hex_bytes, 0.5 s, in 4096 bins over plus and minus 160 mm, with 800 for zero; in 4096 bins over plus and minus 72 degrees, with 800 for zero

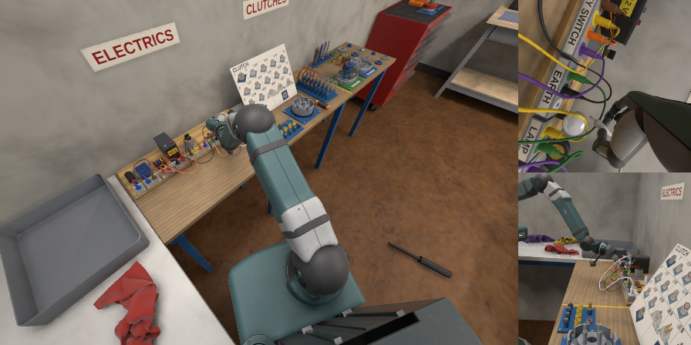R -195 655 795, 17 33 93, -97 -13 22, 0, tips 19 36 106, 20 57 107, 7 46 63. Base. Camera 1629, 0 81 59, 100 0 0

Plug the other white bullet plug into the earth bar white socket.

9677BB89C80880A7F1FFF7F281B7E6800800800800800800800800800
